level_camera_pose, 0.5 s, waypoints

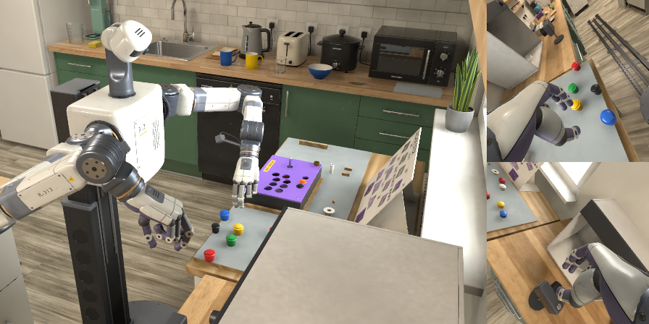R -143 580 782, 0 100 0, 100 0 5, 35, tips 15 22 124, 23 72 126, 6 72 125, -10 41 66, -21 39 60. L 10 791 1299, 0 100 -3, 17 3 99, 39, tips 16 -20 125, 24 -74 126, 6 -74 125, -10 -40 66, -22 -40 59. Camera 897, 1 45 89, 100 -2 0
R464645446500600500600500505035t500500500i500500500m500500500r500500500l500500500 L503698575500600497517503599039t500500500i500500500m500500500r500500500l500500500

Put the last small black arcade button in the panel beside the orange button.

Rt501499501i500501500 L484704562500600500542500591040l500500499
